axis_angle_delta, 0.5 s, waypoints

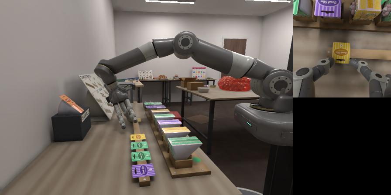R 685 -42 818, -39 -13 -91, -31 95 0, 37, tips 0 -31 176, 30 124 157, 0 29 178, -30 122 159. Base. Camera 453 681 1071, 18 -96 -19, -98 -18 -1

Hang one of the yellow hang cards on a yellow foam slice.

position: 0.0 0.0 0.0; rotation: 0.41 -0.91 0.01 0.1; gripper: 2.5; thumb: 0.0 0.7 0.0; index: 0.0 0.0 0.1; middle: 0.0 -0.7 0.0; ring: 0.0 0.2 -0.2
